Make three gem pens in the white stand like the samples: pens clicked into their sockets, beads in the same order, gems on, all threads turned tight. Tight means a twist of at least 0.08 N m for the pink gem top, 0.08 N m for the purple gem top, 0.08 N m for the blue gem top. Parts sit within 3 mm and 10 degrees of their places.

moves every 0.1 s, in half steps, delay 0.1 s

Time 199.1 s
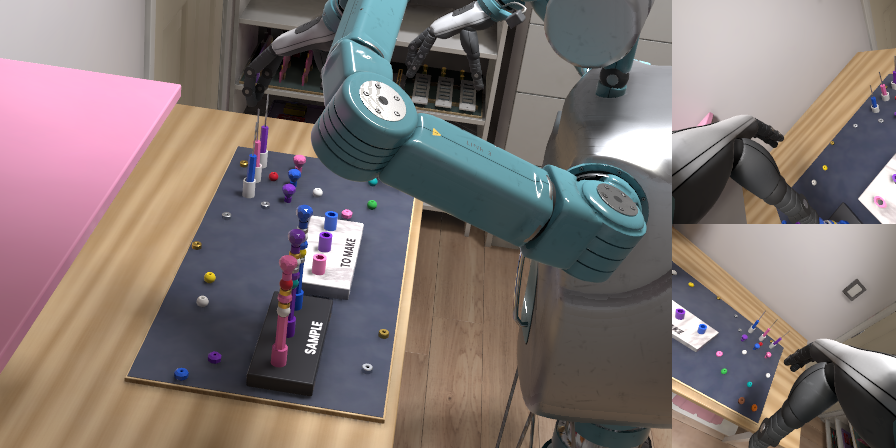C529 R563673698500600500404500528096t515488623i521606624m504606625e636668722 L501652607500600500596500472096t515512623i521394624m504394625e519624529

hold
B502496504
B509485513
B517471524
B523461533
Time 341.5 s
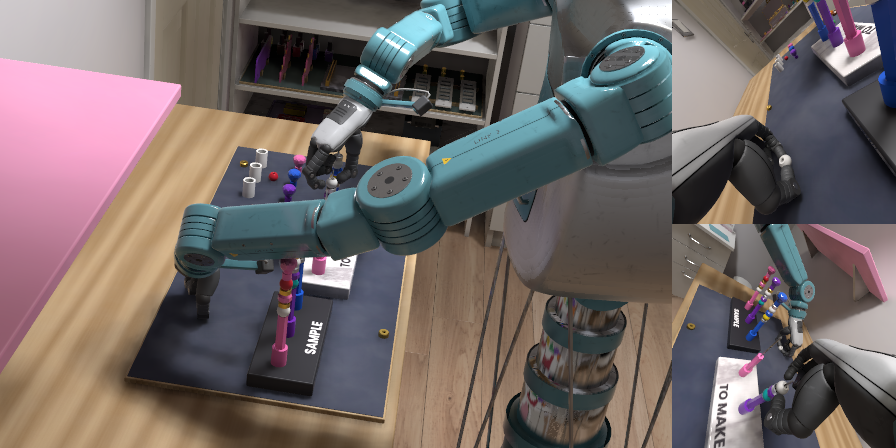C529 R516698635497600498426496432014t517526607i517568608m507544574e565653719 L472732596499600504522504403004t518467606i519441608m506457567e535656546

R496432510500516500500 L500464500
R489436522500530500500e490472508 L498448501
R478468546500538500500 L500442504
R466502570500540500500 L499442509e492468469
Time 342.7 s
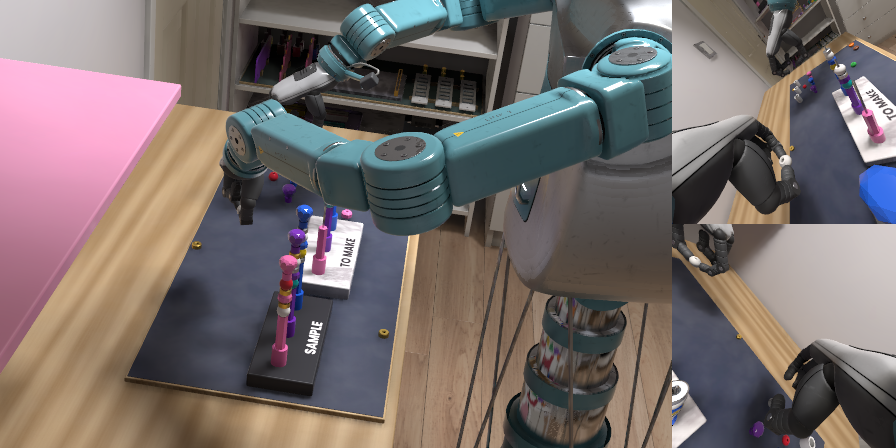C529 R498698674497600499400497495014t517526607i517568608m507544574e575649730 L486697609498600503533504406004t518467606i519441608m506456565e532637525

R456542594502540499500 L598454539501480497500
R456542592502540499500 L599466531501476497500
R457544589501540502500 L583488518501476497500
R459546588501540502500 L559506506501480497500
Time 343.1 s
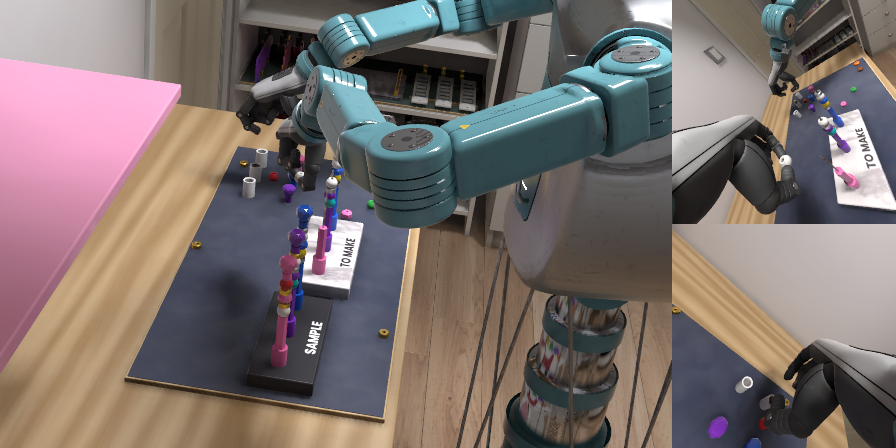C529 R489707694497600501403497524014t517526607i517568608m507544574e575652729 L506687617498600503546504411004t518467606i519441608m506456565e533634522

R463554578501538502500e479514476 L530510500
R468558563501536502500 L510506498
R479558539501528502500 L502502499500500500500
R492554516500518500500
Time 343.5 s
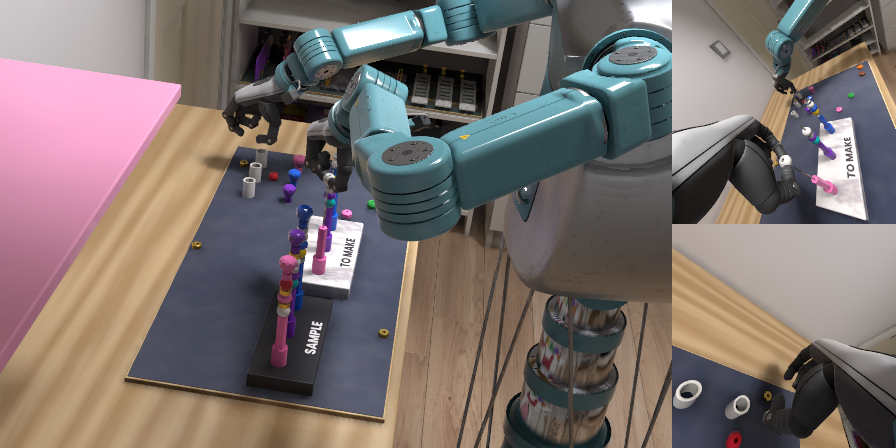C529 R481718711497600502413496550014t517526607i517568608m507544574e572655724 L514688617498600503554504416004t518467606i519441608m506456565e534637522

R499534503502508499500
hold
R500500500
hold
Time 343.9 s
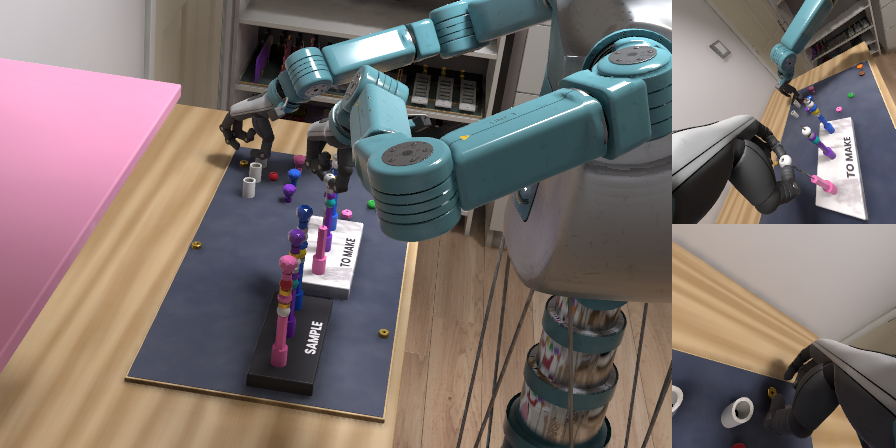C529 R480726713497600502418496557014t517526607i517568608m507544574e570658720 L514688617498600503554504416004t518467606i519441608m506456565e534637522

hold
R500516500 L497508499
R501530497 L497518499
R501536497 L500522500
R500530500 L500522500
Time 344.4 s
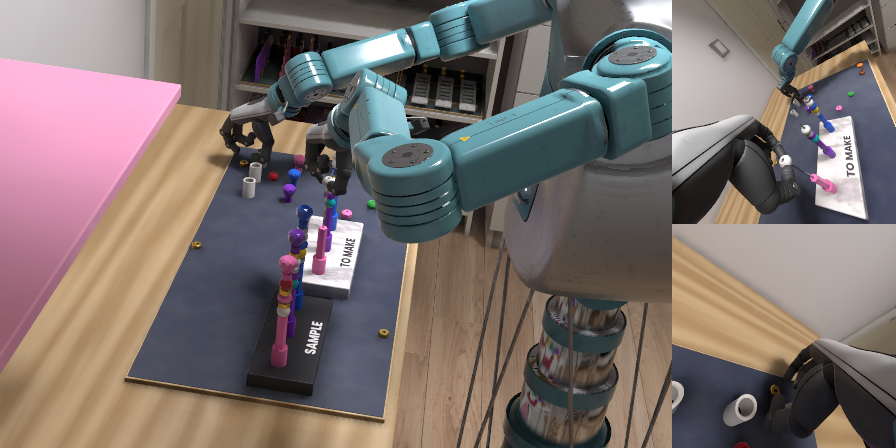C529 R481729713497600502418496557014t517526607i517568608m507544574e570659718 L514690617498600503554504416004t518467606i519441608m506456565e534638522

R500518500 L500532500
L500546500e504518505
L500554500
L498552501
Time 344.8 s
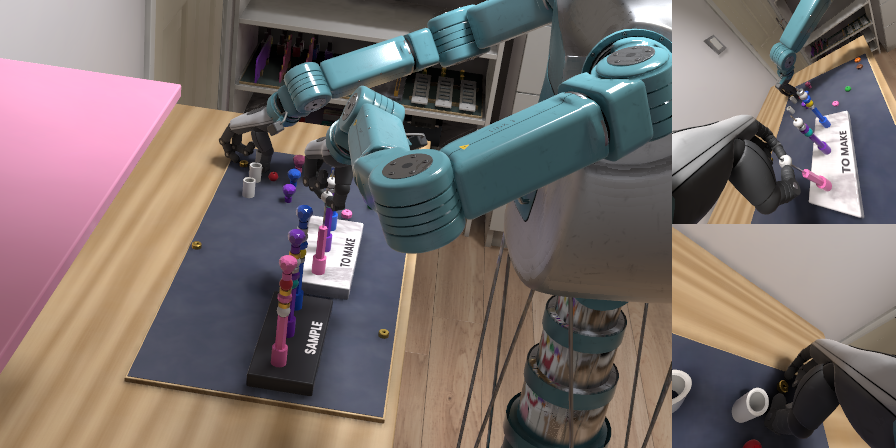C529 R481732713497600502418496557014t517526606i517568608m507544574e569661716 L514697617498600503554504416004t518467606i519441608m506456565e535641522

L500542500
L500530500
L500516500
hold
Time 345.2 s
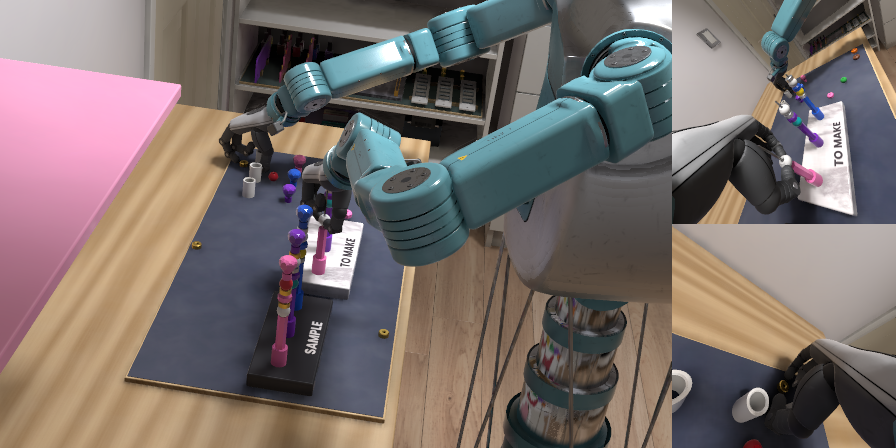C529 R481732713497600502418496557014t517527606i517568608m507544574e569661717 L514706617498600504554504416004t518467606i519441608m506456565e537646523

Rt501500501
hold
hold
Rt501504501i501495500 Lt500499499i500502499
Lt500500499i500501500
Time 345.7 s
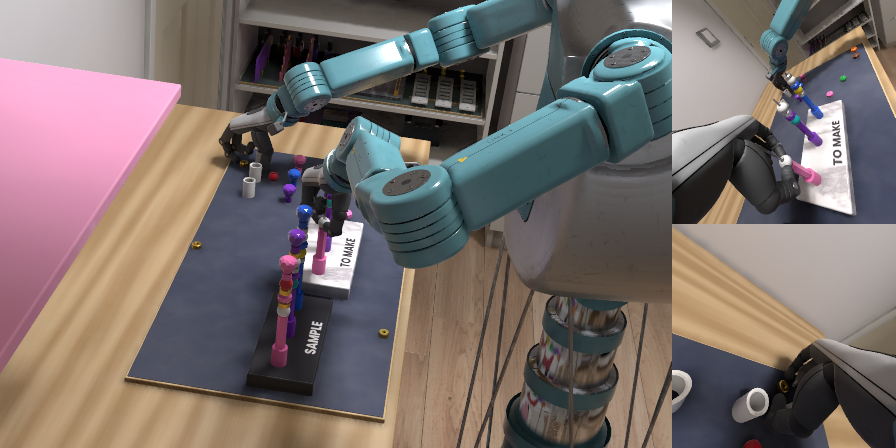C529 R481732713497600502418496557014t517526606i517567608m507544574e569661717 L514707617498600504554504416004t518467606i519441608m506456565e537646523

Rt501505500 Lt500501500i500499500
Ri500495500 Lt500502500i500498499
Ri500495500 L498502501t500503501
Ri500495500 Lt500503500i500497500
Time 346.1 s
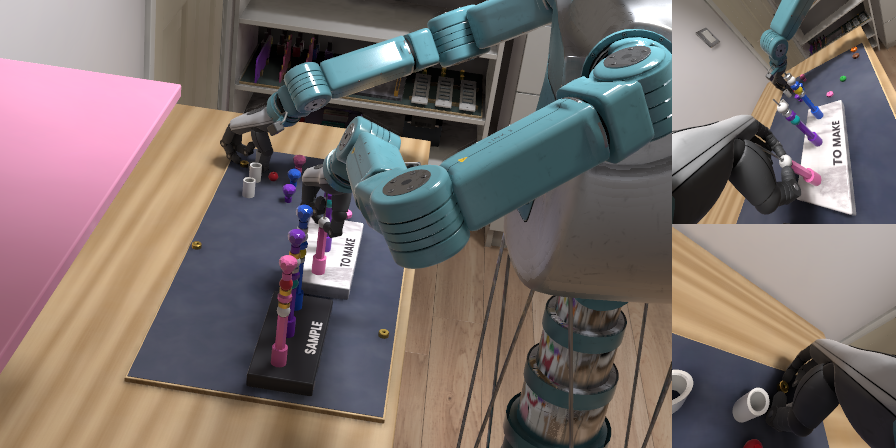C529 R481732713497600502418496557008t517530606i518561608m507544574e569661717 L514707617498600504554504416007t518469606i518439608m506456565e537646523

Rt501503500i501495500 Lt499506500i499494500m500501503
Rt500499500i500499500 Lt500503500m500500506
Rt500502499i500498499m500500499 Lm500500506
Ri500498498m500500497 Lm500500506
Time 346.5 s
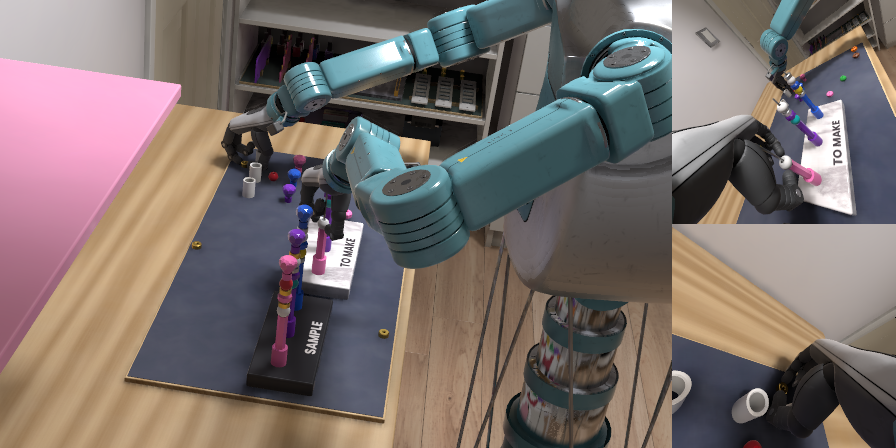C529 R480732713497600502418496557005t518530606i518558608m507544574e569661717 L514707617498600504554504416014t517474606i518433608m506456569e537646523

Rt500504499i500497499
Rm500500497 Lm500500503
Rm500500497
hold
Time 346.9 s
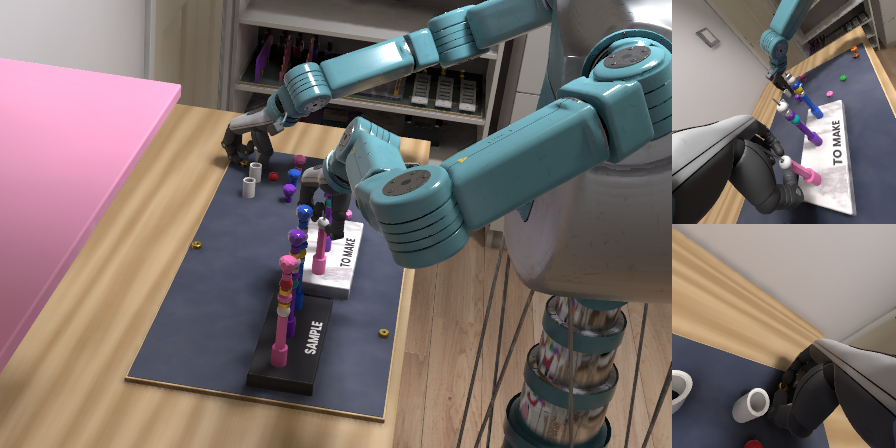C529 R481732713497600502418496557003t518533606i518558608m507544571e569661717 L514707617498600504554504416014t518474607i517432608m506456574e537646523

Ri501496498m500500497
hold
R501502502m500500497
R501500502
hold
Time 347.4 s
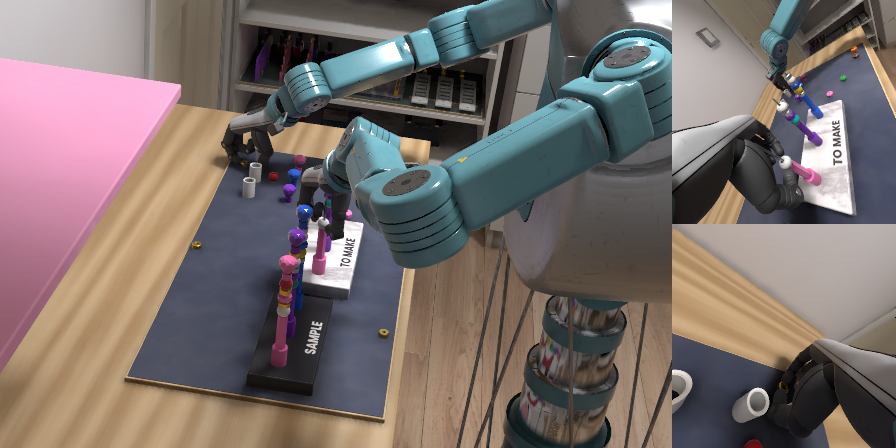C529 R481732713497600502418496557003t518533606i519559608m507544566e569661717 L514707617498600504554504416014t518474607i517432608m506456574e537646523

R500498500
Rm500501499
hold
R498496501
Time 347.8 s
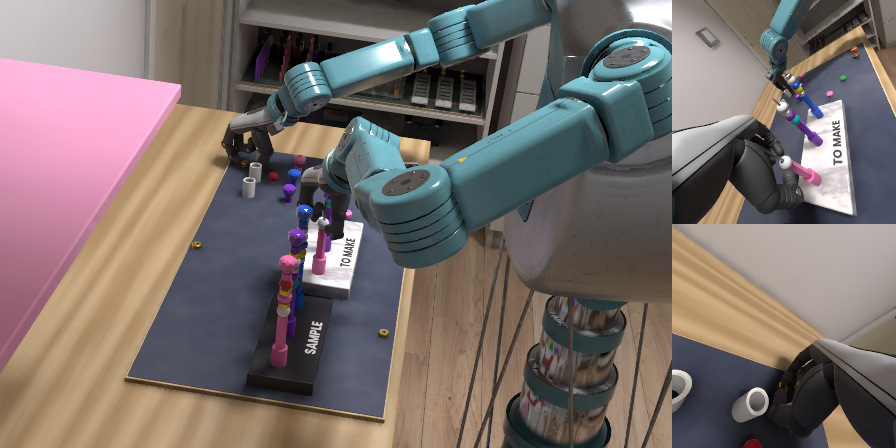C529 R481732713497600502418496557003t518533606i519559608m507545565e569661717 L514707617498600504554504416014t518474607i517432608m506456574e537646523

R500494500
R500492500
R500492500
hold
